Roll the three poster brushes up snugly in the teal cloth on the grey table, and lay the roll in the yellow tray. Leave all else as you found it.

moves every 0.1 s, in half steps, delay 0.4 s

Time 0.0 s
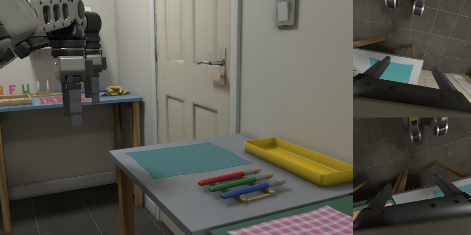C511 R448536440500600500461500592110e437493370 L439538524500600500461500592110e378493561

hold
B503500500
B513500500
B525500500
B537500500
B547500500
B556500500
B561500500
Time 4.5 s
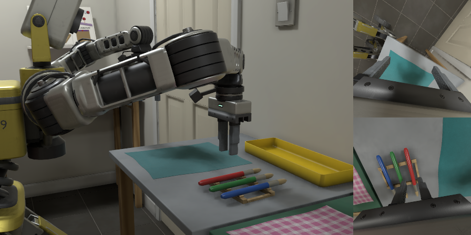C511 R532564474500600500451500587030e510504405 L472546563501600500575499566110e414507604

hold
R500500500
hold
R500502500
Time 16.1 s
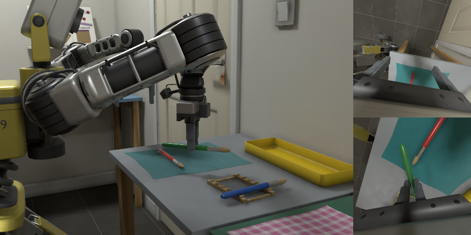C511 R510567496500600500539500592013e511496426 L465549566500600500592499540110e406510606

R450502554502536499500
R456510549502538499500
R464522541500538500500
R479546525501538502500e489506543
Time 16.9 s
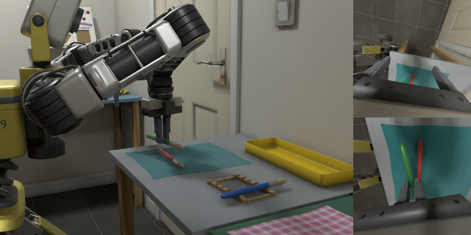C511 R489569519500600500583500556013e506491453 L465549566500600500592499540110e406510606

R500508500
hold
hold
R500500500500500500510
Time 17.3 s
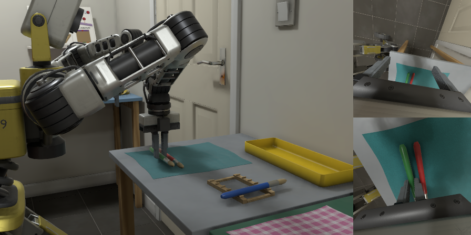C511 R488581520500600500592500540013e505494458 L465549566500600500592499540110e406510606

R500500500500500500508
hold
hold
hold
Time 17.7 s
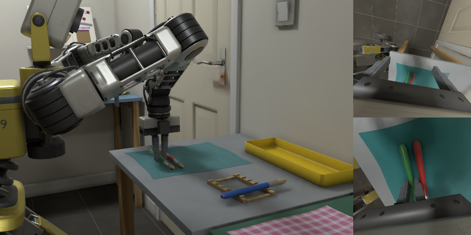C511 R488583520500600500591500540013e505495458 L465549566500600500592499540110e406510606

hold
R500466500500490500500
R501434497500480500500
R510432489500472500500
R520452477498466501500
R533476461498462501500
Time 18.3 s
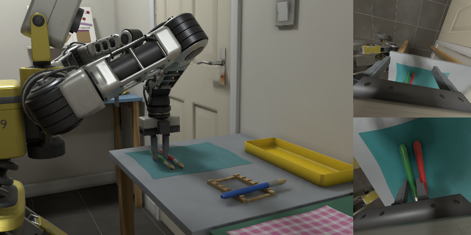C511 R488583520500600500592500540021e505495458 L465549566500600500592499540110e406510606

R542494448500462500500
R548502443500462500500e518510434
R549502444500462500500e515510436
R549502444500462500500e512514435
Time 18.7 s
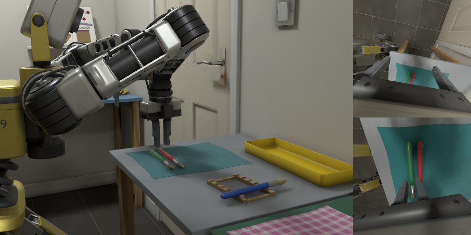C511 R490570518500600500582500558021e506491451 L465549566500600500592499540110e406510606

R550504442500462500500e510516436
R550504442498462501500
R548502443498462501500
R548502443500462500500
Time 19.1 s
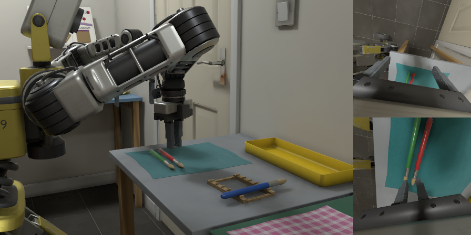C511 R500569506500600500562500579021e510493437 L465549566500600500592499540110e406510606

R548502443499462498500
R548502443499462498500
R548502443500462500500
R548502443500462500500e489516448
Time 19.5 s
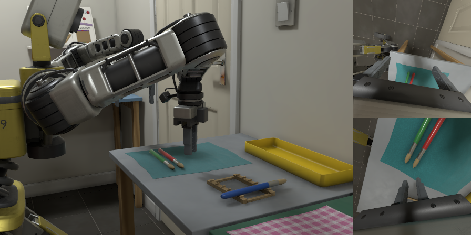C511 R511570493499600500537500593021e512497423 L465549566501600500592499540110e406510606

R549502444500462500500e488512455
R549502444499462498500
R548502443499460498500
R548502443500460500500
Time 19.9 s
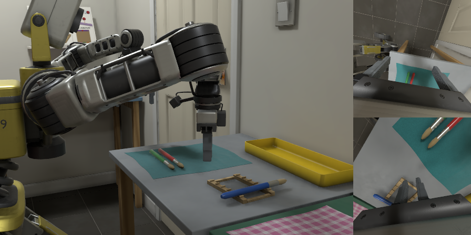C511 R521570480500600500509500600021e511502410 L465549566500600500592499540110e406510606

R548502443498462501500
R548502443498462501500
R547502448500464500500
R529502467499478498500
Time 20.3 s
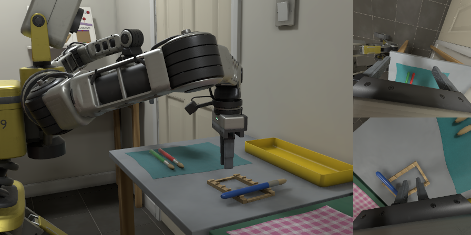C511 R532571468500600501480500598021e508505400 L465549566501600500592499540110e406510606

R510500489499492498500
hold
hold
hold
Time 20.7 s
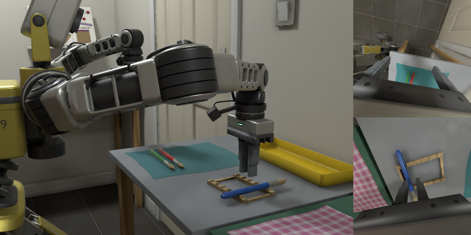C511 R542571455499600500454499589021e506509394 L465549566500600500592499540110e406510606

hold
R499500503
hold
R498500501
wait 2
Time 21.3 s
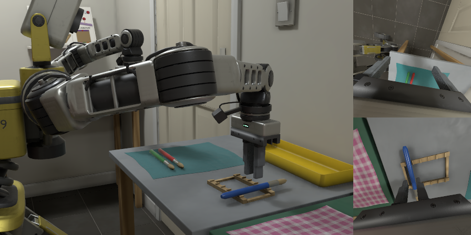C511 R544571454500600500450500587021e506510393 L465549566500600500592499540110e406510606

hold
R500516500500500500509
R500534500e504506505
R500544500e504506505
R501540502
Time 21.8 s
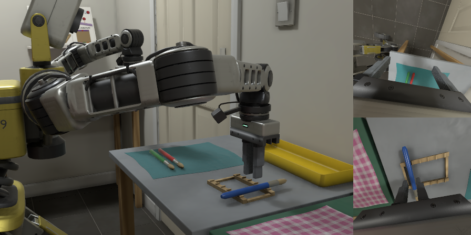C511 R543571454500600500450500587021e506510393 L465549566500600500592499540110e406510606

R500524500
hold
hold
hold
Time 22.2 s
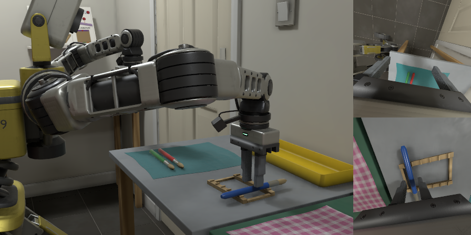C511 R543577454500600500450500587030e506511394 L465549566500600500592499540110e406510606

R500500500500500500470
hold
hold
hold
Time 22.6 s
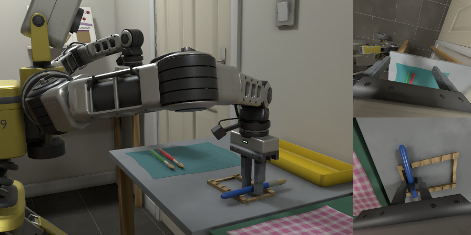C511 R543580454500600500450500587030e507512394 L465549566500600500592499540110e406510606

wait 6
R500466500500510500500
R498436501500520500500
R489432509500528500500
R478450523500534500500
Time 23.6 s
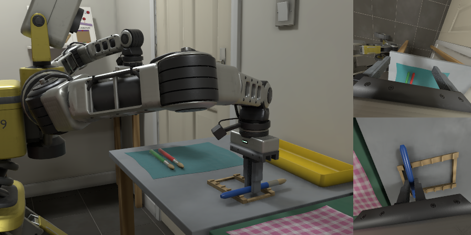C511 R543580454500600500450500587013e507512394 L465549566500600500592499540110e406510606

R460474542500538500500
R444492556500538500500e508478527
R438500561500538500500e509476533
R438500561501538502500e510478537
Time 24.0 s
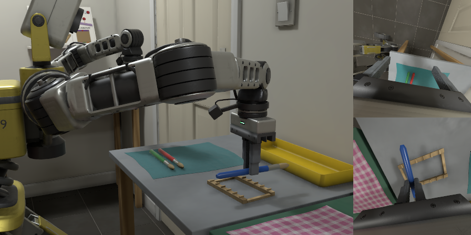C511 R542569456500600500465500594013e505508393 L465549566500600500592499540110e406510606

R438502561501538502500
R441500562500538500500
R438500561500538500500
R438500561503538501500
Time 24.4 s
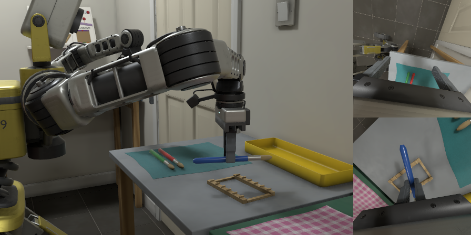C511 R530567468501600500494500600013e507503399 L465549566500600500592500540110e406510606

R438502561502538499500e504474562
R438502561500538500500e502472567
R439500563500538500500e499474569
R441500562501538502500e495478571
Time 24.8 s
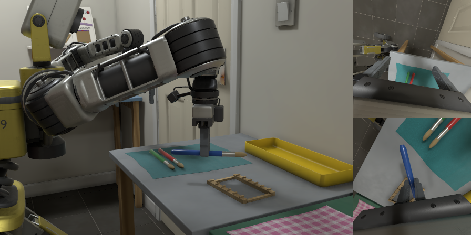C511 R517567481500600500522500598013e510499410 L465549566500600500592499540110e406510606

R440500561501538502500
R438500561500538500500
R439500563502538499500
R440502561502538499500
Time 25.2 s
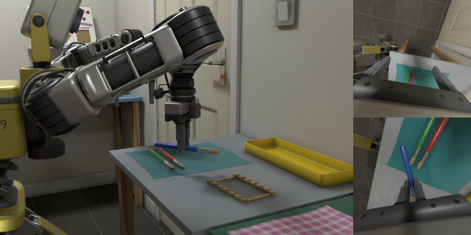C511 R503567495500600500548500588013e510494424 L465549566500600500592500540110e406510606

R446508555502538499500
R455522545501538502500
R471546529501538502500e486502551
R488564512500536500500
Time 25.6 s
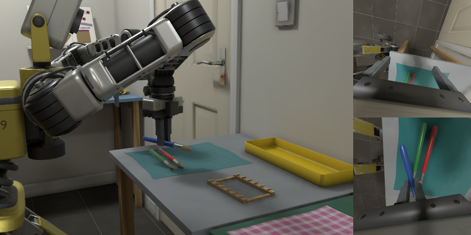C511 R490567509500600500571500570013e508489441 L465549566500600500592499540110e406510606

R497560503502524499500
R500546500500510500500
R502524499
R500508500
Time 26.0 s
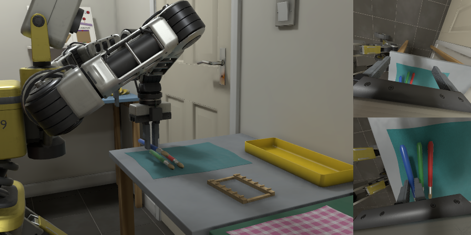C511 R482574517500600500588500547013e504489454 L465548566500600500592499540110e406510606

hold
hold
R502500499500500500510
R502500499500500500508
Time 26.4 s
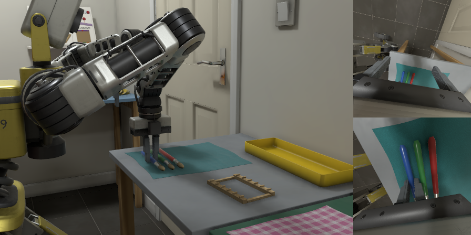C511 R481582517500600500592500540013e504492459 L465549566500600500592500540110e406510606

R500500500
hold
hold
hold
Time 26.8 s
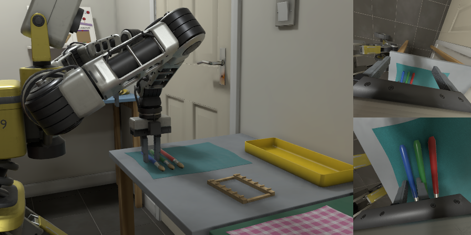C511 R482583517500600500592500540023e504492459 L465549566500600500592499540110e406510606

R500472496 L499528463500500500460
R501448484 L497556427500500500460
R508460450 L496566414500500500460
R513486419 L497566416498500501460
R516500405e510484412 L497566416498500501466
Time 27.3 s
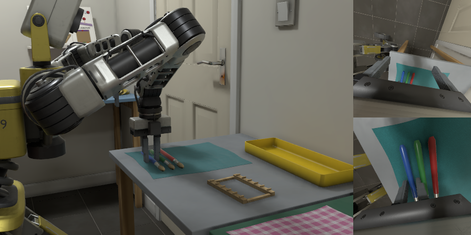C511 R481583517500600500592500540021e504492459 L465549566500600500592499540110e406510606

R515504403e506488412 L495566421
R513512413e505496419 L497566446
R511518427 L500564476
R505512458 L499540494
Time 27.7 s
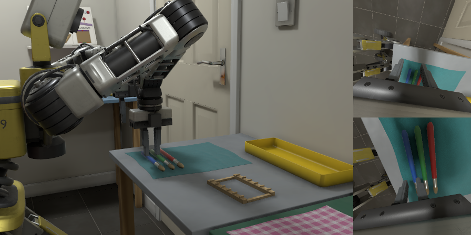C511 R483575507500600500591500540021e505487447 L464562550500600500592500540030e417511605

hold
hold
hold
R502516499500500500504 L500514500e502498499
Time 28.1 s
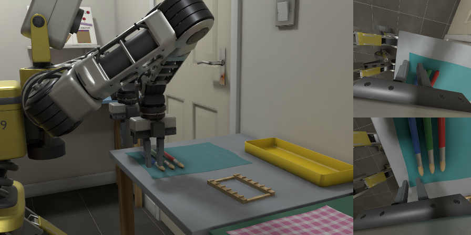C511 R486577488500600500591500540021e506486429 L463576538500600500592500540025e430515601

R502530499 L500530500
R502530499 L502530499
R501520502 L500520500
R500510500 L500510500
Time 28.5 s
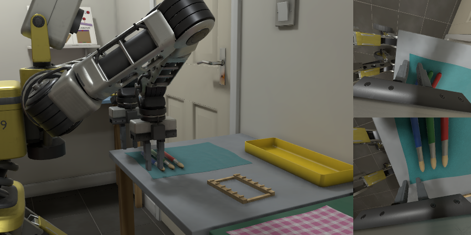C511 R486578487500600500591500540021e506486428 L463578537500600500592500540025e430515601

hold
hold
R500508500499500503497 L500508500501500502497
hold
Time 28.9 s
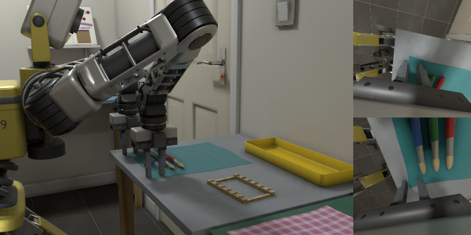C511 R486583486500600500592500540025e508488430 L463583537500600500592500540025e431517601

R499508498499500503497 L498508501499500503497
hold
R497508499498500501497 L497508499498500501497
hold
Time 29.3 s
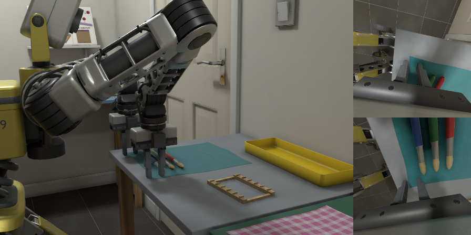C511 R486583487501600500592499540022e508488430 L463583537501600501592499540022e431517601

R497508499499500503497 L496508500499500503497
hold
R497508497499500503497 L497508499499500503497
hold
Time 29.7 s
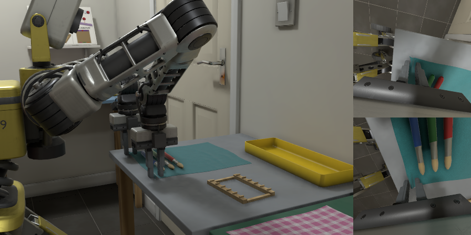C511 R486583487501600500592499540016e508488430 L464583538501600501592499540016e431517601

R498508496499500503497 L496508500499500503497
hold
R499508498499500503497 L496508500499500503497
hold
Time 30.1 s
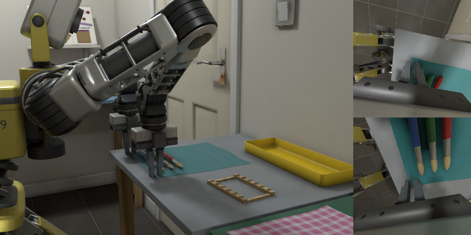C511 R486583487501600500592499540011e508488430 L464583538501600501592499540011e431517601

R499508498 L498508501
hold
hold
L498508501499500503508
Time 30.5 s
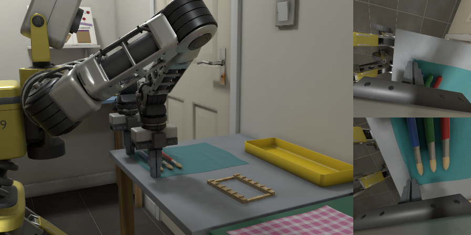C511 R486583487500600500592499540002e508488430 L463583537501600500592499540002e431517601

hold
hold
hold
hold
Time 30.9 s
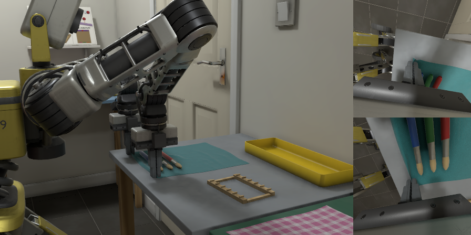C511 R486583487500600500592500540002e508488430 L463583537501600500592499540002e431517601

R502494499 L502494504500500500505
R506482499 L505482506
R520472506 L518472511
R531472510 L532472516
R538482516 L540482519
R543490518 L545492521
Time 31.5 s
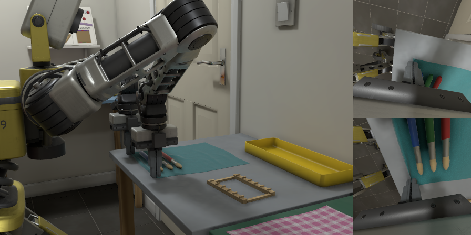C511 R486583487500600500592500540002e508488430 L463582538500600500592500540002e431517601

R546498519 L548498522
R546502519e505506511 L546502523
R541506518 L542504520
R536508516 L540508519
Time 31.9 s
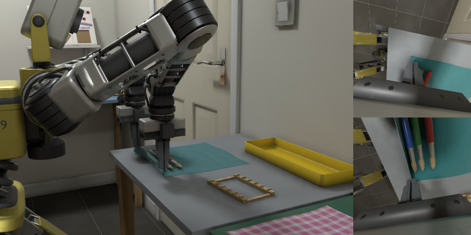C511 R492577489500600500592500540002e508488427 L469577541500600500592500540002e430515601

R535508515 L537508518
R533508514 L533508515
R521506508 L520506511
hold
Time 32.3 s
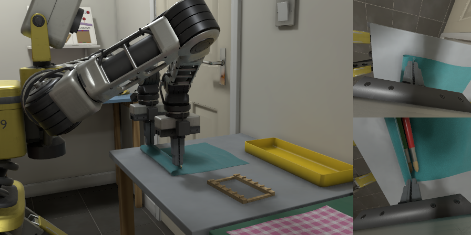C511 R502577493499600500592500540002e509490429 L479577545500600500592500540002e433516600

hold
hold
hold
R499500498499500498512 L498500501501500502512
